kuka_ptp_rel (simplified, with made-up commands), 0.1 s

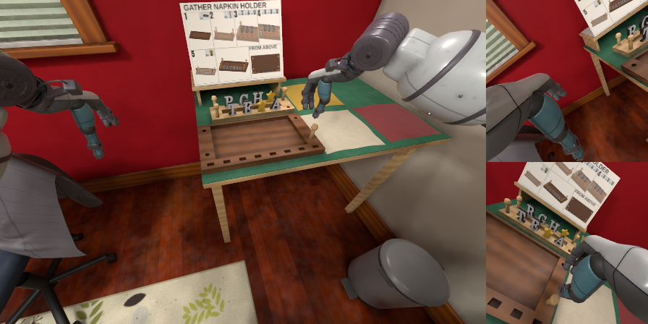R joints 96 71 -51 115 63 -75 40, 735 -381 127, -1 1 -100, 100 1 -1, 36, tips 22 30 153, 30 86 154, 5 86 155. L joints 82 49 -27 120 47 -98 40, 730 279 135, 0 0 -100, -100 0 0, 119, tips 22 14 152, 30 -130 154, 6 -130 154. Torso joints 273. Base. Camera 256 -18 460, 65 -15 -75, -23 -97 0

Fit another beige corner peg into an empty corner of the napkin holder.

R: PTP_REL {A1 0.58, A2 -1.94, A3 -0.02, A4 -2.60, A5 -0.49, A6 -0.30, A7 -1.29}
R: GRIP(36.1)
